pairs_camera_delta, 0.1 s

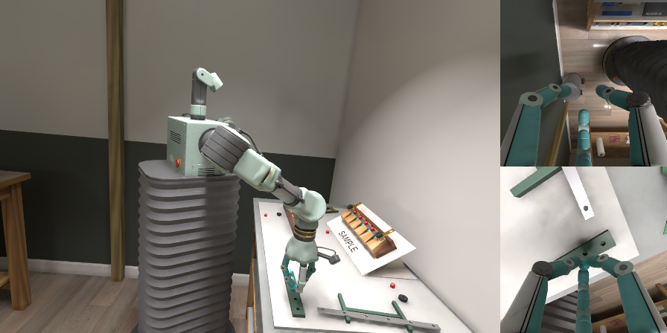R 135 339 781, -9 97 21, -87 3 -49, 14, tips 0 -14 146, 14 8 146, -13 7 147. L -156 -20 1685, -9 97 21, 51 23 -83, 44, tips 0 30 147, 25 -15 146, -26 -15 147. Base. Camera 547, 9 -97 -21

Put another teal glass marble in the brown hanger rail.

R: position x=+10 y=-36 z=+38 grip=-14 thumb thumb_x=+0 thumb_y=+6 thumb_z=-2 index index_x=-8 index_y=-4 index_z=-4 middle middle_x=+8 middle_y=-4 middle_z=-4 | L: position x=+0 y=+0 z=+0 rotation rx=+0.0 ry=+0.0 rz=-0.1 grip=+1 thumb thumb_x=+0 thumb_y=+0 thumb_z=-1 index index_x=+0 index_y=+0 index_z=+0 middle middle_x=+0 middle_y=+0 middle_z=+0 | base forward=+0 left=+0 turn_left=+0.0
